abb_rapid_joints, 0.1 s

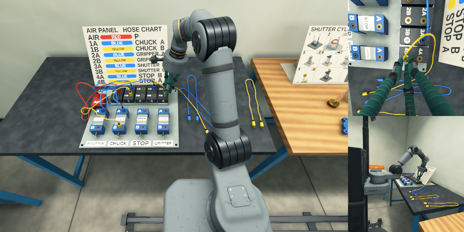R joints -6 -10 35 86 -4 71 33, 586 201 85, -7 23 -97, 70 70 11, 16. Torso joints 716. Base. Head 0 55. Camera 8 168 690, 58 0 -82, 0 -100 0
MoveAbsJ [-6.2,-10.3,34.8,86.0,-3.7,71.2,33.2], vmax, fine, tool0;
g_MoveTo 16.3;
Set_torso [716.3];
Set_base [0.0,0.0,0.0];
Set_head [-0.1,55.0];

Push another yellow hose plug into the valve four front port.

MoveAbsJ [-6.0,-10.2,36.6,86.8,-2.3,68.8,32.9], vmax, fine, tool0;
g_MoveTo 0.0;
Set_base [0.0,-0.1,0.0];
